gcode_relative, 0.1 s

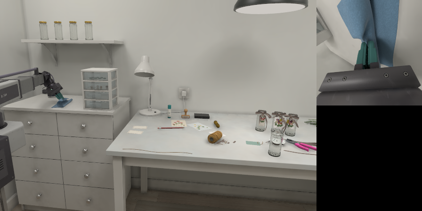R 779 111 42, 11 -53 -84, -17 82 -55, 2. Base. Camera -678 -802 397, 96 14 -25, 14 -99 1

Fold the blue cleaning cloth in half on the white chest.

G91 G1 X1.8 Y-7.6 Z2.4 A-1.3 B-0.2 C0.0 S0.0
